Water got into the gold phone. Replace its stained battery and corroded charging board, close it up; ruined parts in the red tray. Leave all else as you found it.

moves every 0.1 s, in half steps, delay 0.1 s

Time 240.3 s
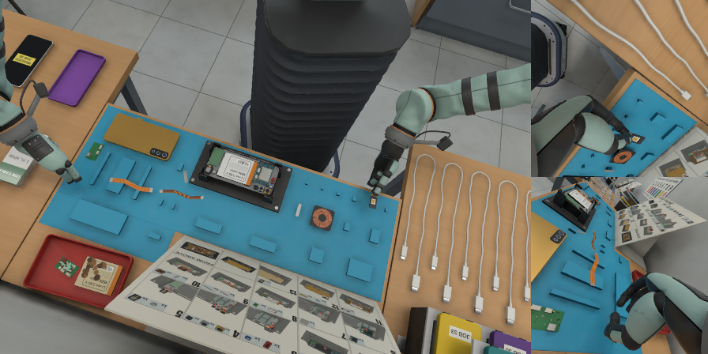C568 R412668316504600496576495435004t515527591i515551592m505536562e420570367 L571670310457506410505401491000t514465604i515456605m505462552e641593346

R503496538502464500500
R503496538502464500500
R503498538500466500500
R502500534500470500500
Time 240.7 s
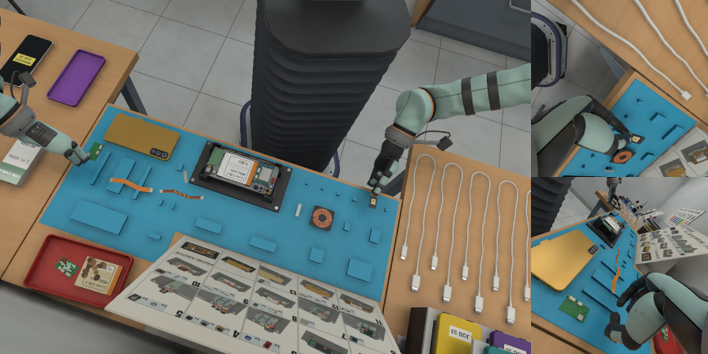C568 R412668324505600497591495458004t515527591i515551592m505536562e419571367 L571670310457506410505401491000t514465604i515456605m505462552e641593346

R502512528500476500500
R503528522500484500500
R503536514500492500500
R502536508
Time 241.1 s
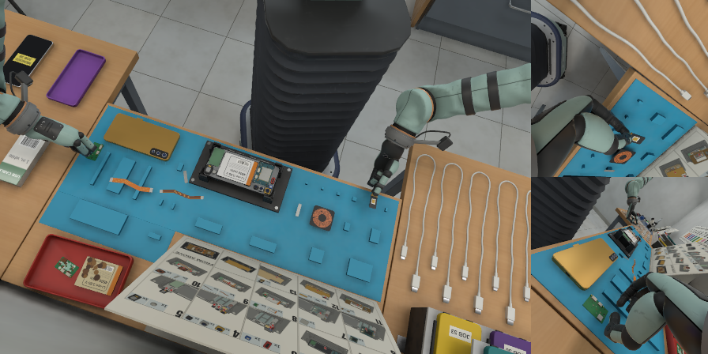C568 R412674329506600498595494471004t515527591i515551592m505536562e420577366 L571670310457506410505401491000t514465604i515456605m505462552e641593346

R501522506
hold
hold
hold
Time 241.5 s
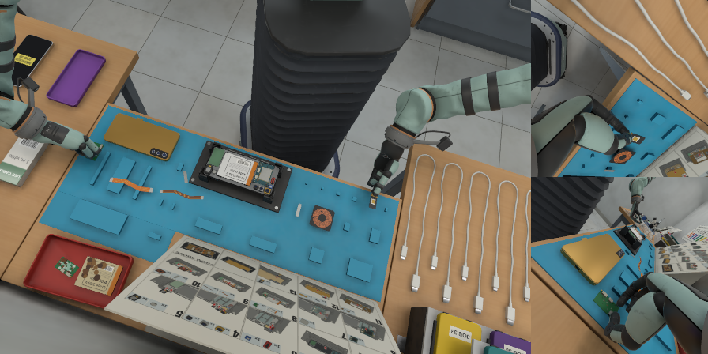C568 R412677329505600498595494471004t515527591i515551592m505536562e421580365 L571670310457506410505401491000t514465604i515456605m505462552e641593346

R500504500502500502500
R500512500
R502512500
R502506502
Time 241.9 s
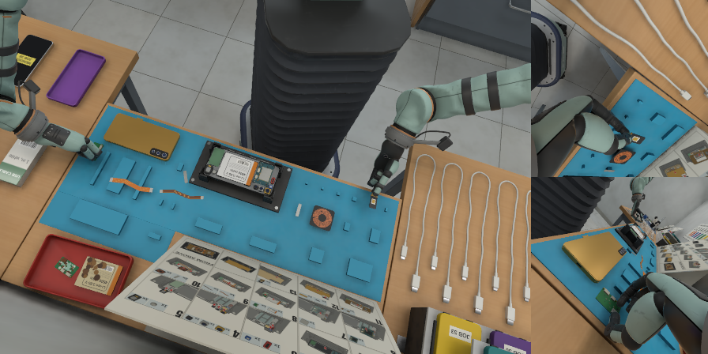C568 R412679329505600499595495471004t515527591i515551592m505536562e422582365 L571670310457506410505401491000t514465604i515456605m505462552e641593346

hold
hold
hold
Rt500503500i500497500
Rt500505500i500495500
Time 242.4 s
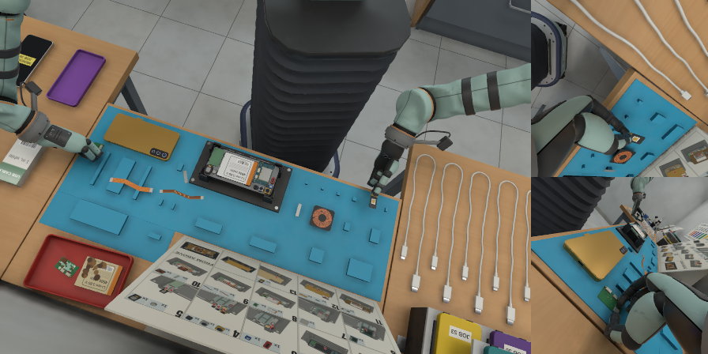C568 R412680329505600499595495471003t515528591i515551592m505536562e422583364 L571670310457506410505401491000t514465604i515456605m505462552e641593346

Rt500505500i500495500
Rt500504500i501495500
Rt500499499i500499499
Rt500501498i500497498
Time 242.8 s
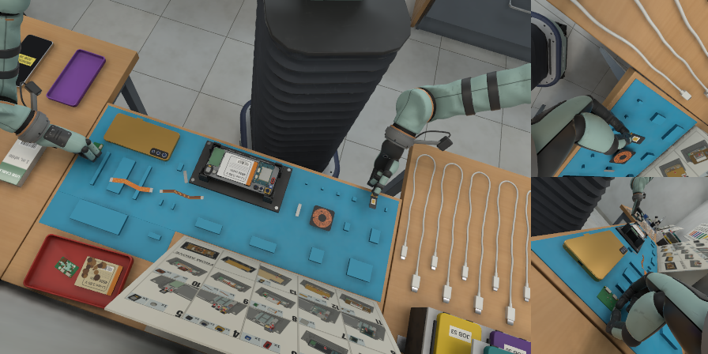C568 R412680329505600499595495471000t515531591i516547593m505536562e422583364 L571670310457506410505401491000t514465604i515456605m505462552e641593346

Rt501502497i501496497m500500497
Rt501503498
Ri501497499
Rm500500497
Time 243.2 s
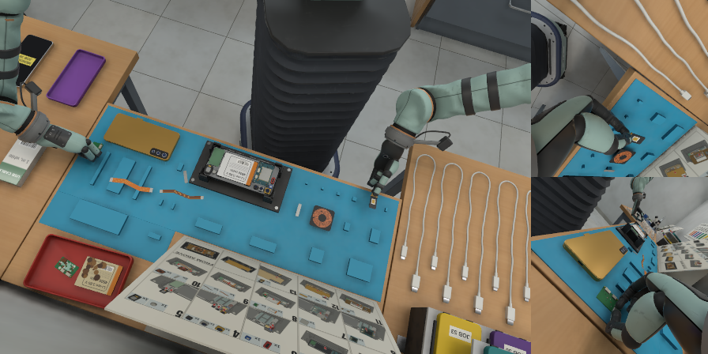C568 R412680329505600499595495471000t515530590i516546591m505536559e422583364 L571670310457506410505401491000t514465604i515456605m505462552e641593346

Ri500497499
Rm500500497
hold
hold
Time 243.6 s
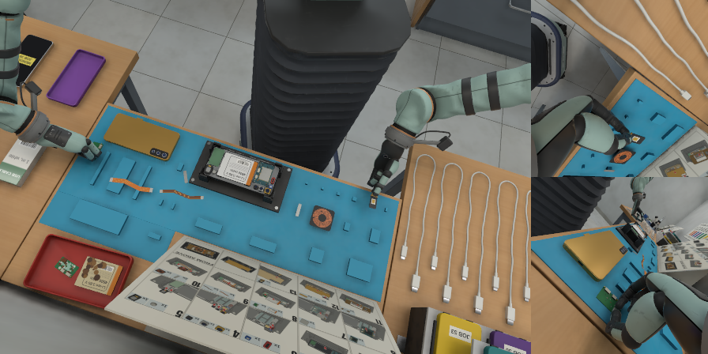C568 R412680329505600499595495471000t515530590i516546592m505536556e422583364 L571670310457506410505401491000t514465604i515456605m505462552e641593346

R500494502
R500490502
R502486502
R502484502
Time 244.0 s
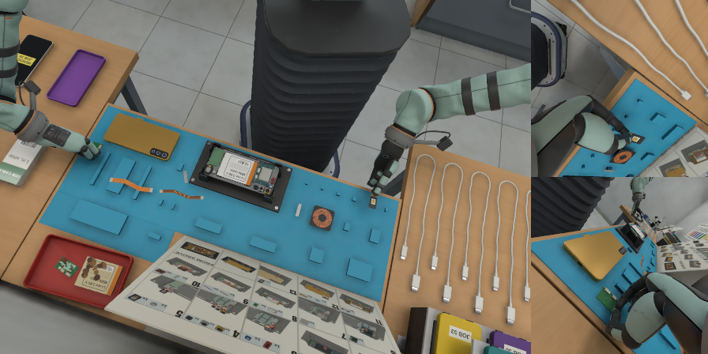C568 R412679329505600499595495471000t515530590i516546592m505536556e422582365 L571670310457506410505401491000t514465604i515456605m505462552e641593346

R502484502e501488494
hold
hold
hold
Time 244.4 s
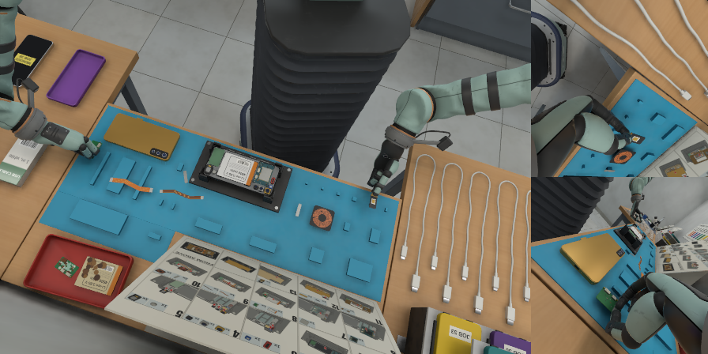C568 R412677329505600499595495471000t515530590i516546592m505536556e422580364 L571670310457506410505401491000t514465604i515456605m505462552e641593346

R503482503
R503468503
R504460501
R506456501e489466517
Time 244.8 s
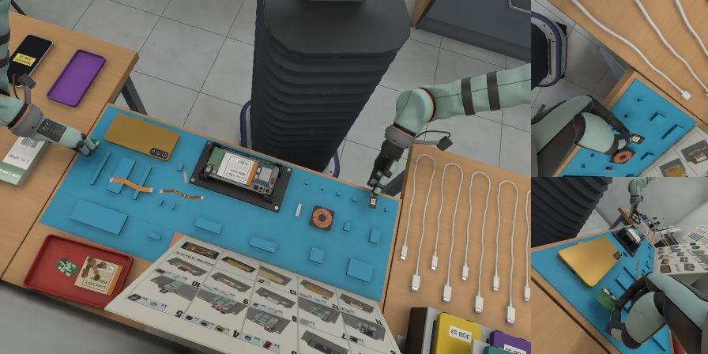C568 R412672329505600499595495471000t515530590i516546592m505536556e420574366 L571670310457506410505401491000t514465604i515456605m505462552e641593346

R511454502
R517454502
R534464498
R554478496
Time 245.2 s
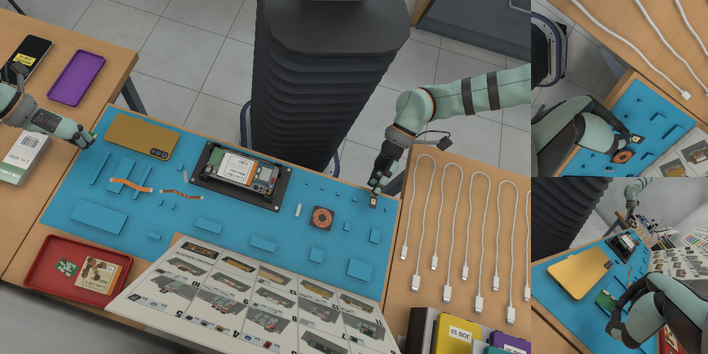C568 R416664329504600499595496471000t515530590i516546592m505536556e418565370 L571670310457506410505401491000t514465604i515456605m505462552e641593346

R575488497
R591494496
R597494494
R600496496
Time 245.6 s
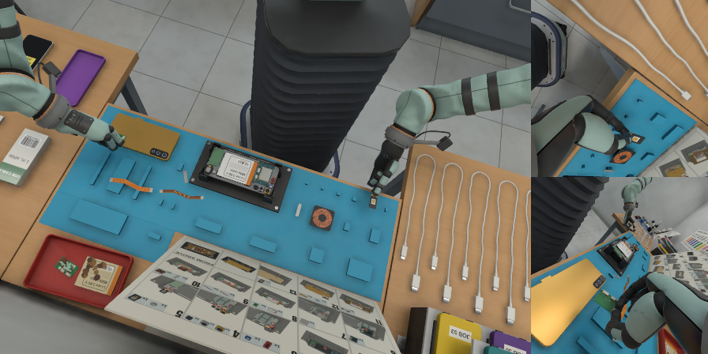C568 R435663327504600499595496471000t515530590i516546592m505536556e418560372 L571670310457506410505401491000t514465604i515456605m505462552e641593346

R600496496
R602496496
R602496496e514496470
R600496496
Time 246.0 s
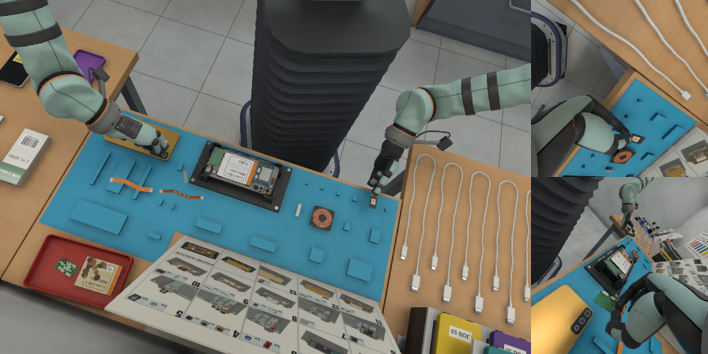C568 R457663326504600499595496471000t515530590i516546592m505536556e420559368 L571670310457506410505401491000t514465604i515456605m505462552e641593346

R598496496
R592498498
R575506497
R557516499
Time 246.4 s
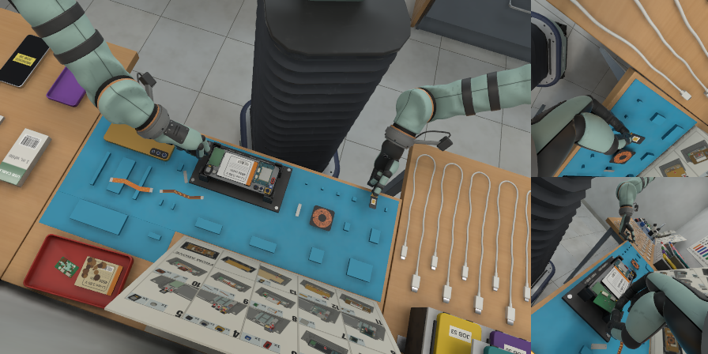C568 R476664325504600499595496471000t515530590i516546592m505536556e424561359 L572670310457506410505401491000t514465604i515456605m505462552e641593346

R537522500
R518522500
R507512503
hold
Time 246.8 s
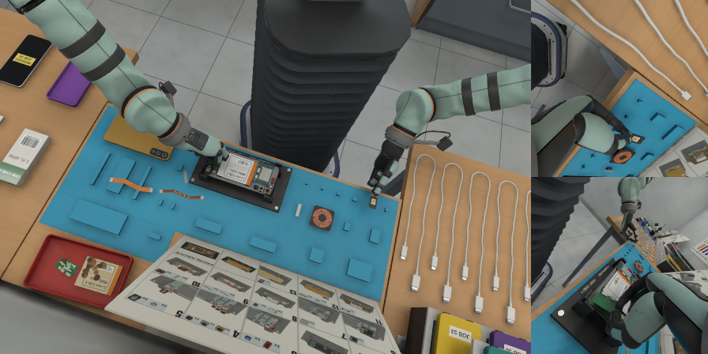C568 R482669325505600499595495471000t515530590i516546592m505536556e426566356 L571670310457506410505401491000t514465604i515456605m505462552e641593346

R500498502
hold
R500498502500502500500
hold
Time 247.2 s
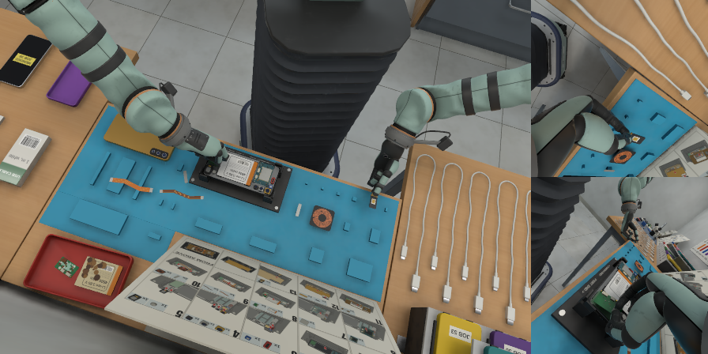C568 R482669325505600499595495470000t515530590i516546592m505536556e425566356 L572670310457506410505401491000t514465604i515456605m505462552e641593346

R500498502502500500500t500503499i501496497m500501499
R500498502503498497500
R502500502503500497500
R502500502504500499500
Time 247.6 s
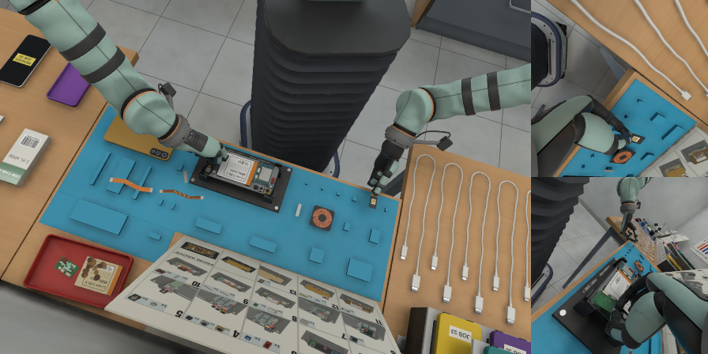C568 R482669325506600501595494470000t515530591i516546591m505537555e426567356 L571670310457506410505401491000t514465604i515456605m505462552e641593346

R500498500504500499500
R500498502503500497500
R500500502503500497500
R502500502504500499500
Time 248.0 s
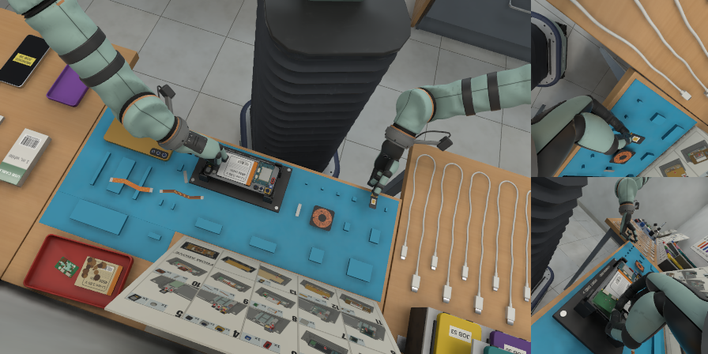C568 R482670325508600504595494470000t515530591i516546591m505537555e426567355 L572670310457506410505401491000t514465604i515456605m505462552e641593346

R502500502504500499500
R500500502504500499500t500504498i500497499
R500500502503500497500
R500500502
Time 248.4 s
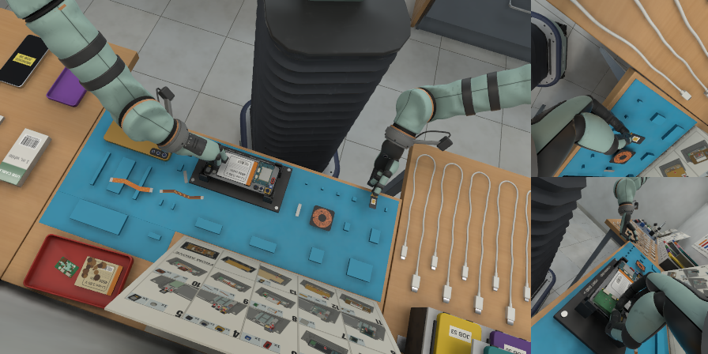C568 R482670325509599507595493470000t515530591i516546591m505537555e427567354 L572670310457506410505401491000t514465604i515456605m505462552e641593346

R500502502502500500500
R502502502
R502502502
R500502502
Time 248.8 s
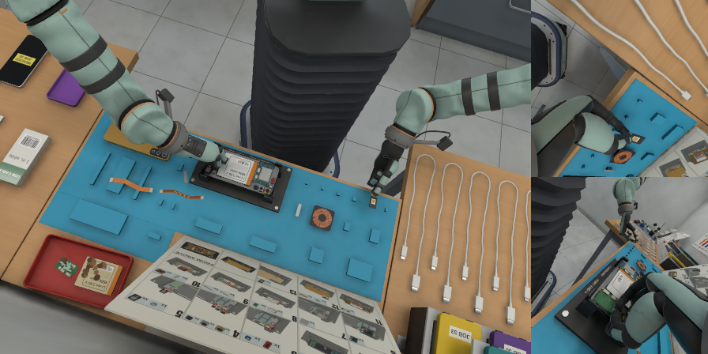C568 R482672325509599508595493470000t515530590i516546591m505537555e427568354 L571670310457506410505401491000t514465604i515456605m505462552e641593346

R500500502
R500500502
hold
R500498502
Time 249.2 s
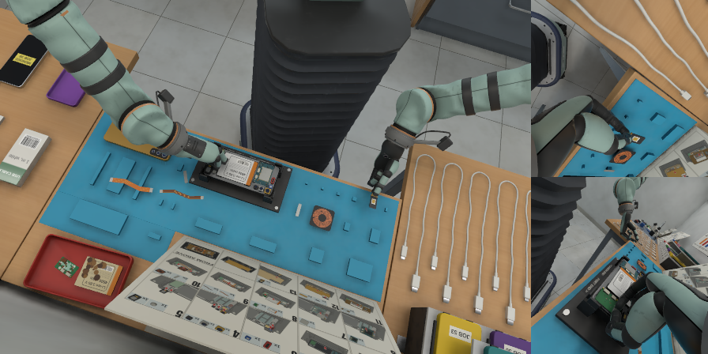C568 R481672325509599508595493470000t515530590i516546592m505537555e427569354 L572670310457506410505401491000t514465604i515456605m505462552e641593346

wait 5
Rt500502499i500498499
Rt500499500i500499500
Ri500501500
Rt500498500i500502500
Rt500497500i500503500
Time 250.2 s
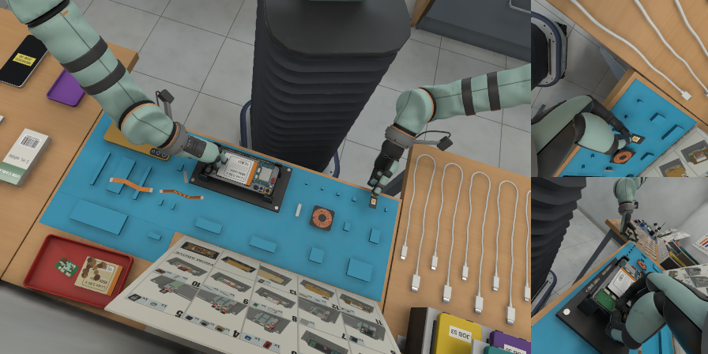C568 R481672325509599508595494470000t515529590i516546592m505537555e427569354 L572670310457506410505401491000t514465604i515456605m505462552e641593346

Ri500503500
R500496502i499504500m500500501
Rt500501500m500499504
Rt500501500m500499506
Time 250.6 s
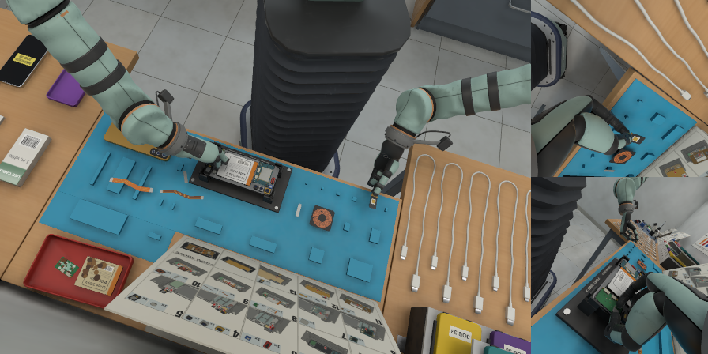C568 R481672325509599508595493470004t515527590i515550592m505537555e427569354 L571670310457506410505401491000t514465604i515456605m505462552e641593346

Rm500500505
R502494502m500500504
R502490502
R500486502
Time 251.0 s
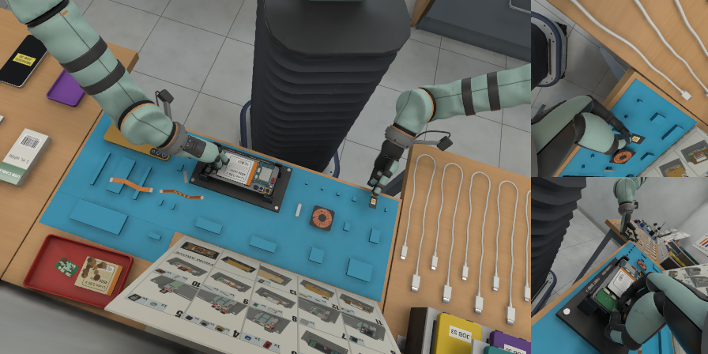C568 R481672325509599508595493470004t515528590i515552592m505536561e427568354 L571670310457506410505401491000t514465604i515456605m505462552e641593346

R500480502
R500482502
hold
hold
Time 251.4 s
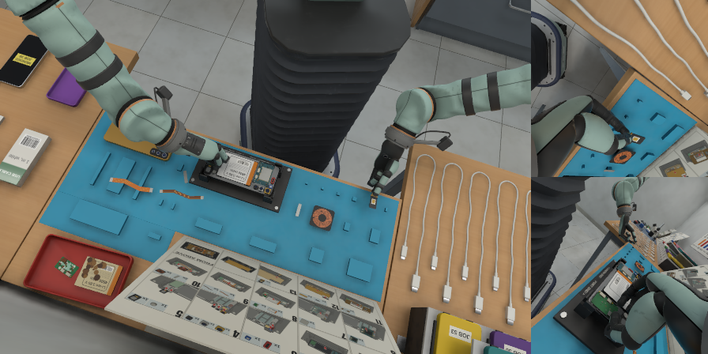C568 R481669325509599508595493470004t515528590i515552592m505536562e427566354 L572670310457506410505401491000t514465604i515456605m505462552e641593346

hold
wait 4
R498482498500502500500i500499500
R493470495502508500500
R492476492502518498500
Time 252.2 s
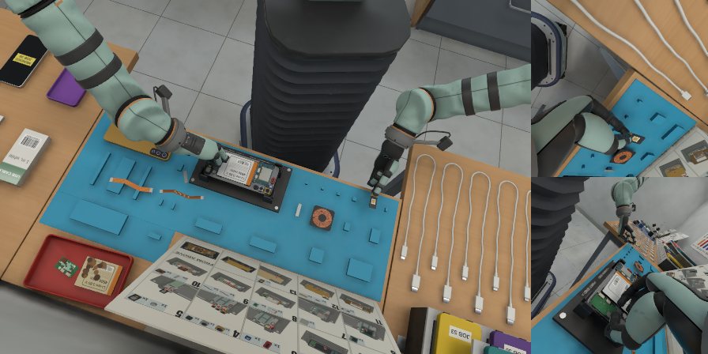C568 R481667324510599508595493468003t515528590i515552592m505536562e426563355 L571670310457506410505401491000t514465604i515456605m505462552e641593346

R490488490503526495500
R487496489503530495500
R487498487503534495500
R487496489505536495500
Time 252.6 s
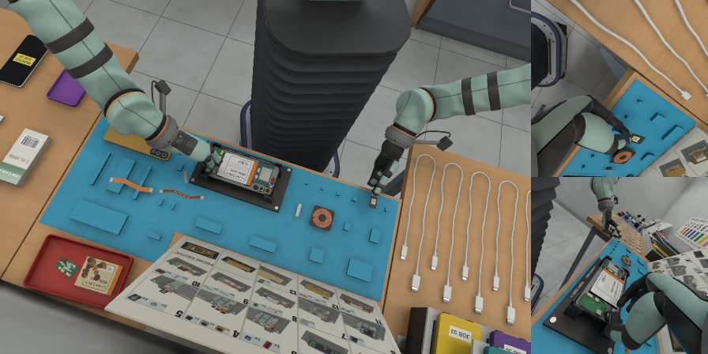C568 R478665321515599509586492449003t515528590i515551592m505536562e423565360 L571670310457506410505401491000t514465604i515456605m505462552e641593346

R487496489505538495500
R487498487503538495500
R487498487503536495500
R487496489503536495500
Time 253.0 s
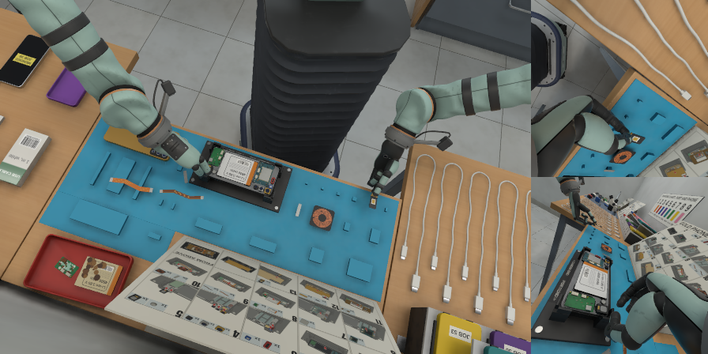C568 R475665318521598507568491427003t515528590i515551592m505536562e420568366 L571670310457506410505401491000t514465604i515456605m505462552e641593346

R487496489503536495500
R487498489503536493500
R487498487503538495500
R487496487503538495500
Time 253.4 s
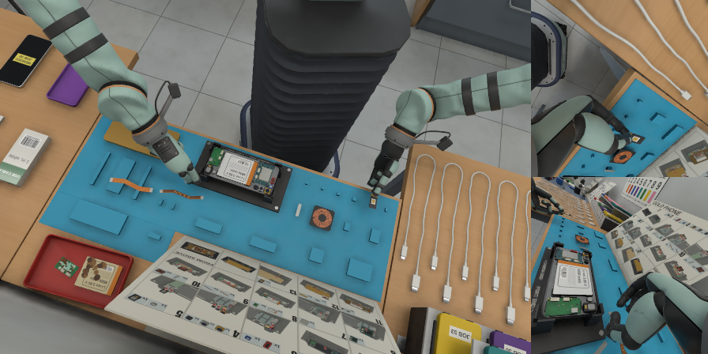C568 R472665315526596504544492411003t515528590i515551592m505536562e416574374 L571670310457506410505401491000t514465604i515456605m505462552e641593346

R487496489503536495500
R487496489503536495500
R487498487503536495500
R489498486503536495500
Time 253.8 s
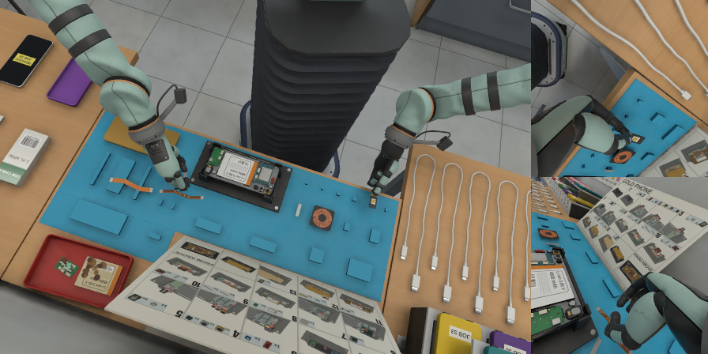C568 R469665312531595500517494402003t515528590i515551592m505536562e415581381 L571670310457506410505401491000t514465604i515456605m505462552e641593346

R489498488503536495500
R492506492501528496500
R492518494502520498500
R495536495500512500500
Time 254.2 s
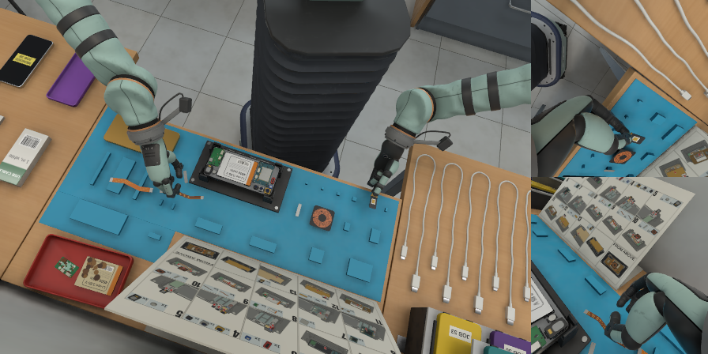C568 R466666309534594494493496400003t515528590i515551592m505536562e415587384 L571670310457506410505401491000t514465604i515456605m505462552e641593346

R500546498500506500500
R500546500
R500540502
R500522502
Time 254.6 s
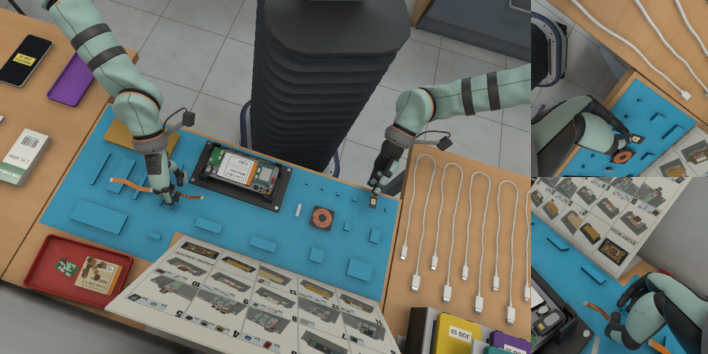C568 R466677308534594494489497401003t515528590i515551592m505536562e418597385 L571670310457506410505401491000t514465604i515456605m505462552e641593346

R502504502
hold
hold
R500496502498498500500
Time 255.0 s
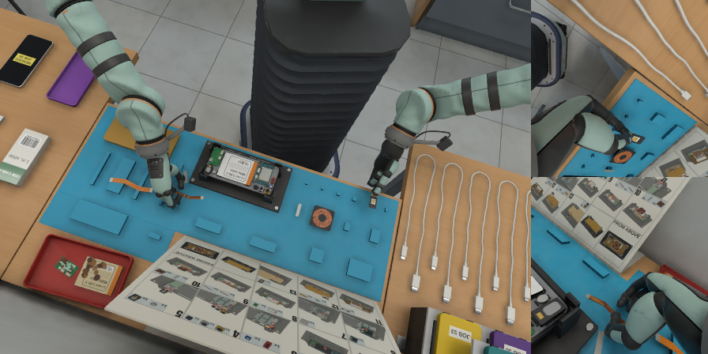C568 R466679308534594493489497401003t515528590i515551592m505536562e418597385 L571670310457506410505401491000t514465604i515456605m505462552e641593346

R500498502498494500500
R502498502500494500500
R502498502500494500500
R502498502500494500500
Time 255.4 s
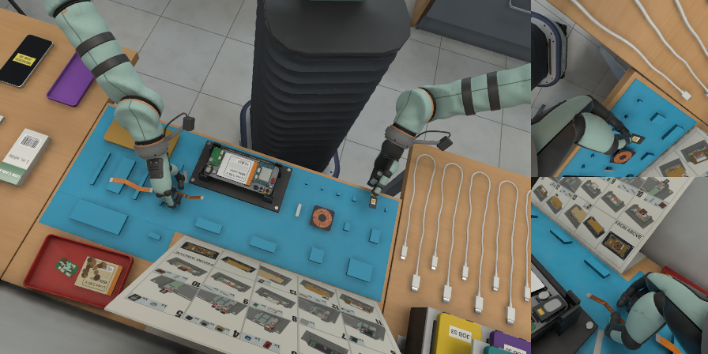C568 R466679308534594494493496400003t515528590i515551592m505536562e418597384 L571670310457506410505401491000t514465604i515456605m505462552e641593346

R502500502500494502500
R502498502500494500500
R502498502500496500500
R502500502498496500500
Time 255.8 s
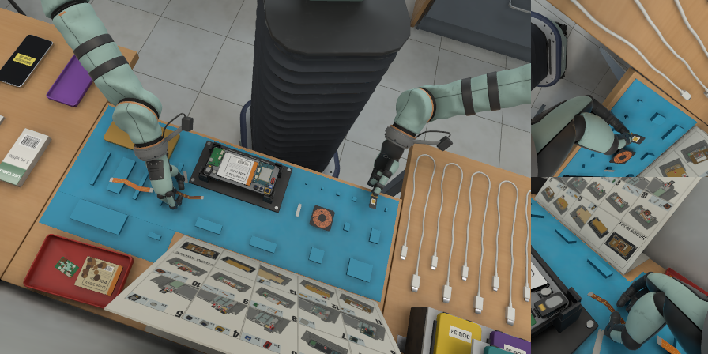C568 R466679308534594496497496400003t515528590i515551592m505536562e418596382 L571670310457506410505401491000t514465604i515456605m505462552e641593346

R502500502498496500500
R500502502
R502502502
R502500502
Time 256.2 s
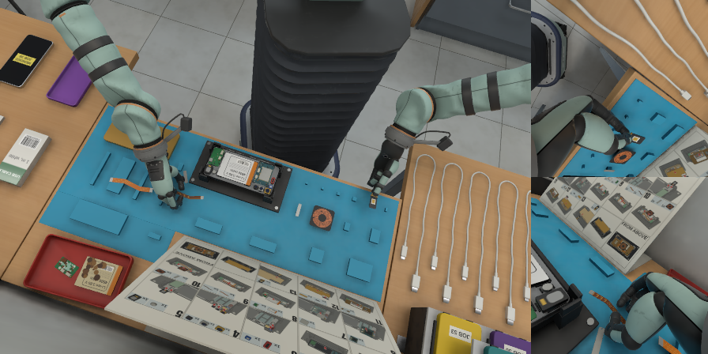C568 R466681308534594496499496400003t515528590i515551592m505536562e419596382 L571670310457506410505401491000t514465604i515456605m505462552e641593346

hold
hold
Rt500500501
R500498502502500500500
hold
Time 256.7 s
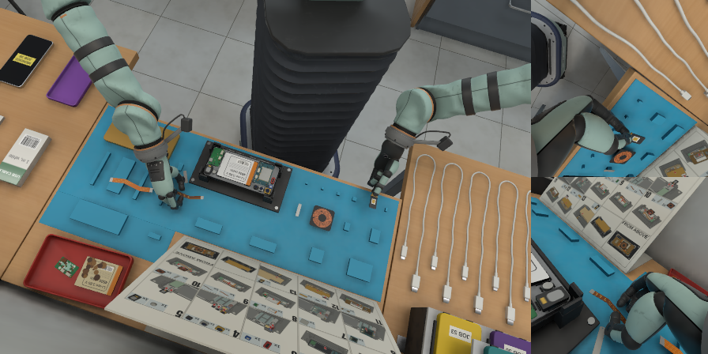C568 R466681308534594496499496400003t515528590i515551592m505536562e419596382 L572670310457506410505401491000t514465604i515456605m505462552e641593346

R502498502
R502498502502498500500
hold
R500498500t499499501
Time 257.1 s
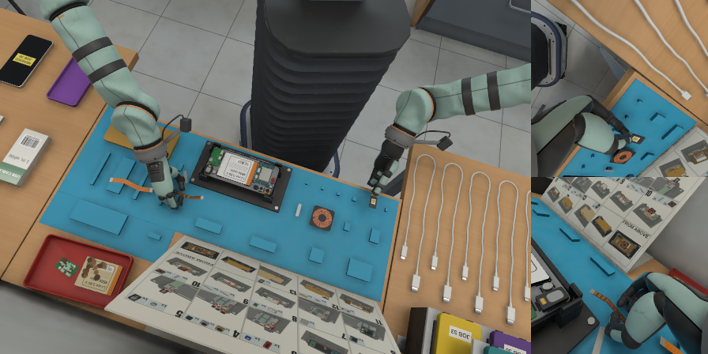C568 R466681308534594498500498400003t515528590i515551592m505536562e419595381 L571670310457506410505401491000t514465604i515456605m505462552e641593346

hold
R500498502502500502500
Rt499499500
R500500500
